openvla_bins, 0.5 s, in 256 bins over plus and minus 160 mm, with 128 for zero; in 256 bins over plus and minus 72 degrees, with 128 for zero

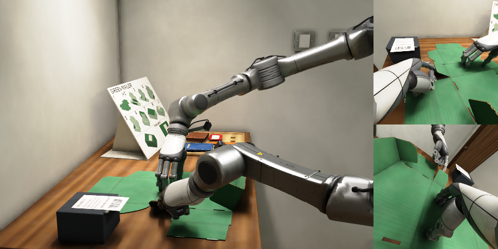R -34 178 1241, -1 98 22, -32 20 -92, 79, tips 11 3 134, 24 99 135, 6 99 134, -11 100 131. L 1 215 1022, 19 64 74, 98 -8 -19, 0, tips 27 -85 102, 31 -118 131, 5 -44 70, -11 -41 63. Base. Camera 463, -1 -98 -22

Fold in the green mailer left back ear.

128 128 128 128 128 128 196 128 127 128 129 129 128 128 128 128 128 128 128 131 105 153 121 137 142 0 128 128 128 128 128 128 128 128 128 128 128 128 128 128 128
